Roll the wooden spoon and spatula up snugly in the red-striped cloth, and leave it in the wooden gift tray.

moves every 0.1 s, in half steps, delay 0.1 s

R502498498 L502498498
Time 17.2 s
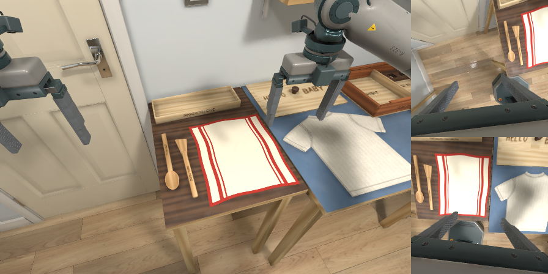C547 R557598352500600500599500515128e631564327 L419584322500600500599500515128e391553250

B503499501
B512497504
B524494509
B534492513
B542490515
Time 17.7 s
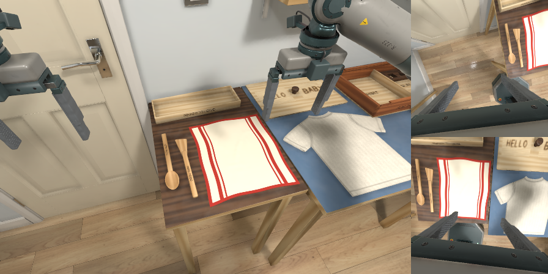C547 R554598362500600500598500518128e628564338 L417584327500600500598500518128e391553256

B546489517
B547489518
B545490517
B539491514
B531492511
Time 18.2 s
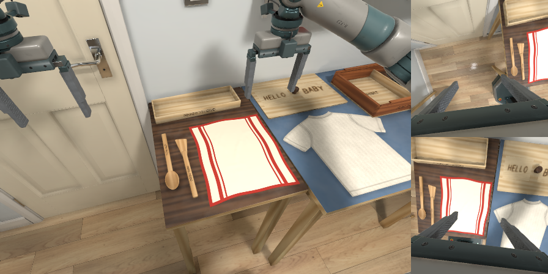C547 R544598389500600500597500524128e621564367 L410585346500600500597500524128e388553270

B521495508
B509498504
hold
hold
hold
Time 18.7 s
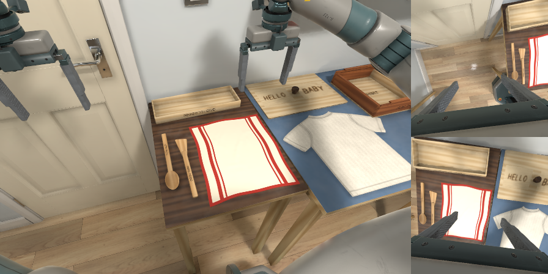C547 R543598391500600500597500525128e619564374 L409584347500600500597500525128e388553273

hold
hold
hold
hold
hold
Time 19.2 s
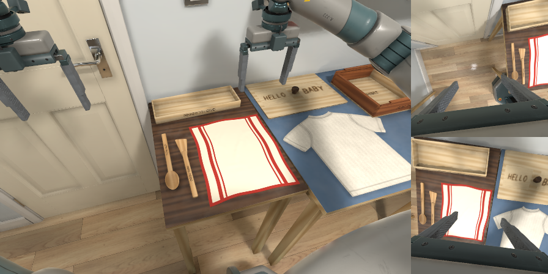C547 R543598392500600500597500525128e619564374 L409585348500600500597500525128e388553273

hold
hold
R523518506502524500460e531486495 L544528504500500500460e502492502
R543538512502550500460e563470491 L584560509500500500460e505476507
R562554515504570503460e586456485 L616584510500500500460e509478518
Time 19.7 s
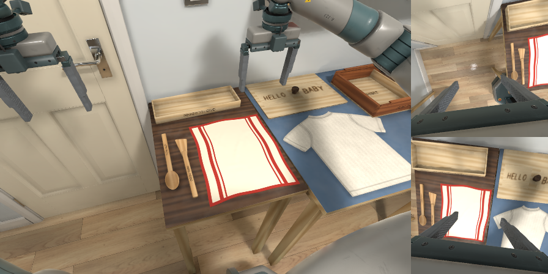C547 R545601393501600501599499515095e623562373 L414588348500600500597500525095e388552273

R568560518503578505460e589454479 L630592513500500500460e512494533
R570564518503582505460e581478480 L632598511500500500460
R568564518503582505468e571500480 L632600511500500498484
R568564518503582505500e564522481 L632602513
R568564518503582505500 L634600514
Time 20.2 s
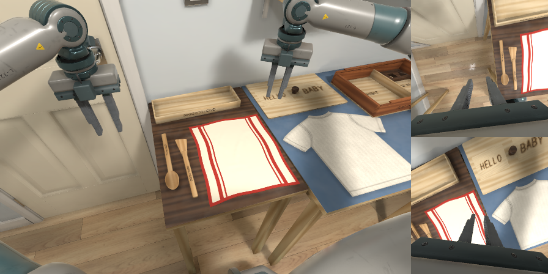C547 R558613397499600503592502461026e639558369 L439608351499600500597501525040e392553282

R568564518503580505500 L636598514
R568564518503580505500 L636598512
R568564518503580505500 L634598512
R568564518503582505500 L632600511
R568564520503582507500 L632600513502498500500
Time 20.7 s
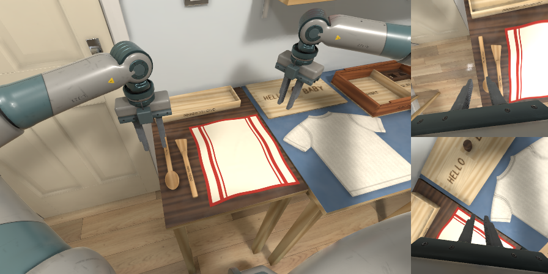C547 R571626401499600506557505418026e651565364 L465628354500600499597501525040e401563299

R564560517503578507500 L626594512e568550585
R547544512503556505500 L592568506e554536562
R528524505502532502500
hold
L504502499
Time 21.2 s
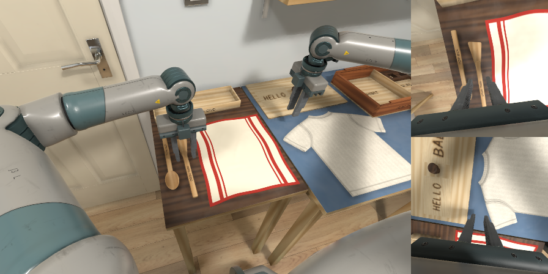C547 R580635403498600507524508403026e658570361 L482641355499600500597501526040e410569311

hold
hold
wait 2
R498496498 L499498496
L499496496
hold
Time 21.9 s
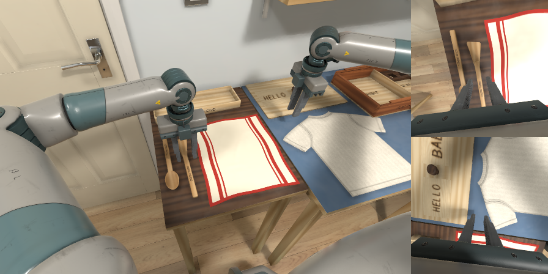C547 R580635403498600508524508403026e658570360 L482641355499600500597500526040e410569311

hold
hold
L500518498500500498500
L498536500
L498548500498500498500
L498544500
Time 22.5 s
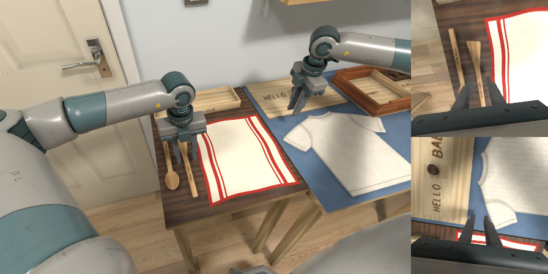C547 R580635403498600508524508403026e658570361 L482645355500600500597500526040e410572310

L500534498
R501496496 L500526498
hold
hold
hold
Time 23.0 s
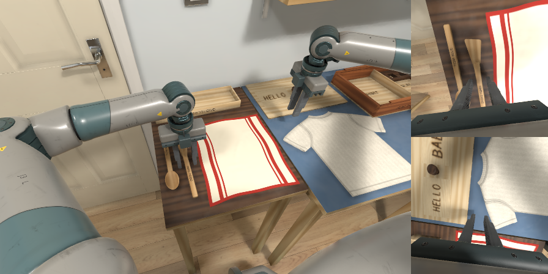C547 R580634403498600508524508403026e658570360 L482650356501600499597500526040e411575310

hold
L500498498500500500460
hold
hold
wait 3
L508452503502492500500
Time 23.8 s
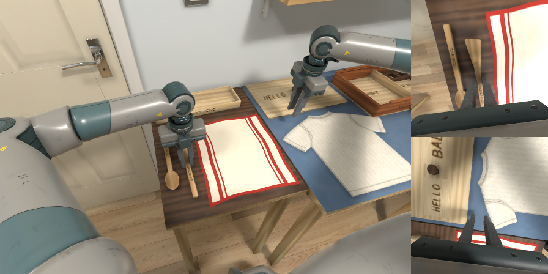C547 R580634403498600508524508403026e658570360 L482650356501600499597500526016e411575310

L519412509502480500500
L539408523502458500500
R500498498 L559434535500440500500
L572466543498428500500
L577482548500422500500
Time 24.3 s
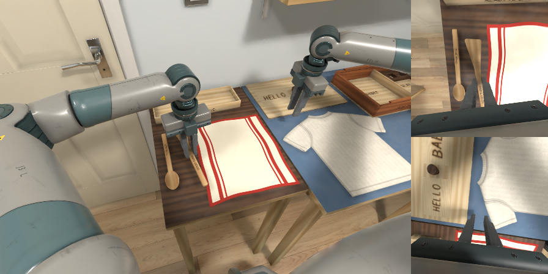C547 R580634403498600508524508403026e658570360 L488638360500600500588500548016e417569317

L579490549500418500500
L579494549502418500500e575496558
L579496549502418500500e576500554
L579496549502418498500e576502550
L579496549502418498500
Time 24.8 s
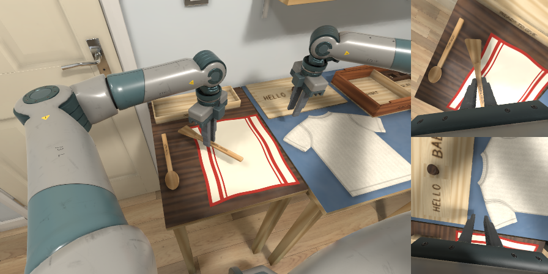C547 R580634403498600508524508403026e658570361 L504636370500600500549500587016e432569328

L579496549502418498500
L579500549502418500500
L575508548502420500500
L564528540502432500500
L548548529502448498500
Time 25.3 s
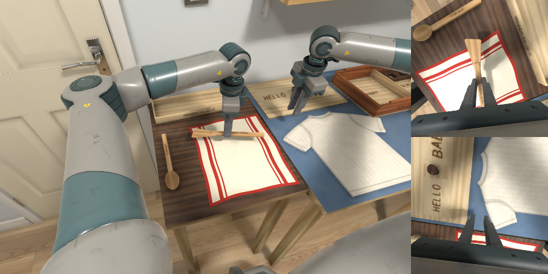C547 R580635403498600508524508403026e658570360 L520637380500600500495500600016e448570337

L528560515502468498500
L513560506
L504548501
L500536498
L500520498500500500500
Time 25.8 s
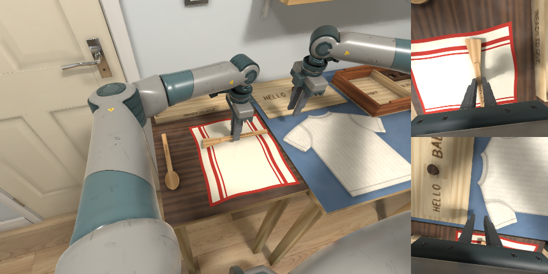C547 R580634403498600508524508403026e658570361 L525648383500600501477499597016e452577337

hold
L498502498
hold
hold
hold
L498498498500500500524
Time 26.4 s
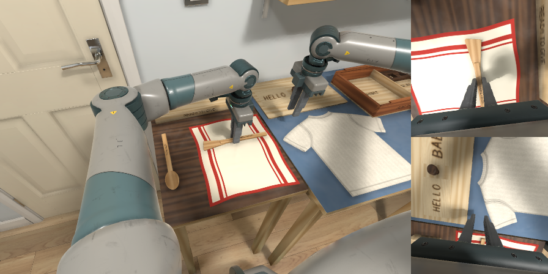C547 R580634403498600508524508403026e658570360 L525650383500600500477500597016e452578337

hold
hold
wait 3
L498490498
L491452494500508500500
L477416490500518500500
